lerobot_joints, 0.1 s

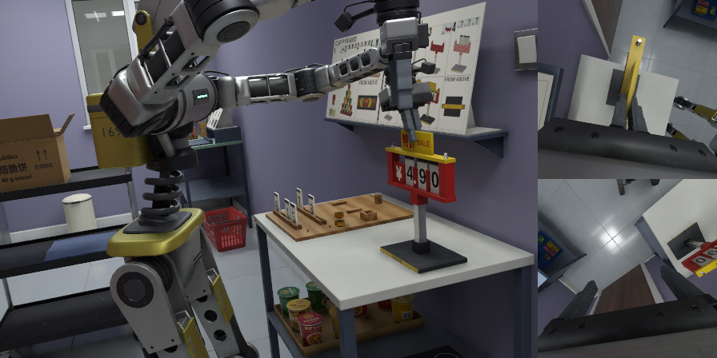R joints 122 35 -109 72 -66 98 -146, 516 -230 407, 0 0 -100, 0 100 0, 110. L joints 87 27 -74 70 90 -84 159, 576 99 295, 15 -31 -94, -90 -44 0, 5. Torso joints 465. Base. Camera 433 -1058 465, -17 96 -20, 98 15 -11
{"right_j1.pos": 121.6, "right_j2.pos": 34.6, "right_j3.pos": -108.9, "right_j4.pos": 71.6, "right_j5.pos": -65.7, "right_j6.pos": 98.1, "right_j7.pos": -145.5, "right_grip.pos": 100, "left_j1.pos": 87.2, "left_j2.pos": 26.7, "left_j3.pos": -74.4, "left_j4.pos": 70.3, "left_j5.pos": 89.9, "left_j6.pos": -84.1, "left_j7.pos": 159.0, "left_grip.pos": 5, "t1.pos": 465.0, "forward.pos": 0.0, "left.pos": 0.0, "turn_left.pos": 0.0}

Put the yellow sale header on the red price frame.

{"right_j1.pos": 121.6, "right_j2.pos": 34.6, "right_j3.pos": -108.9, "right_j4.pos": 71.6, "right_j5.pos": -65.7, "right_j6.pos": 98.1, "right_j7.pos": -145.6, "right_grip.pos": 100, "left_j1.pos": 87.2, "left_j2.pos": 26.6, "left_j3.pos": -74.4, "left_j4.pos": 70.3, "left_j5.pos": 89.9, "left_j6.pos": -84.1, "left_j7.pos": 159.0, "left_grip.pos": 26, "t1.pos": 464.9, "forward.pos": 0.0, "left.pos": 0.0, "turn_left.pos": 0.0}
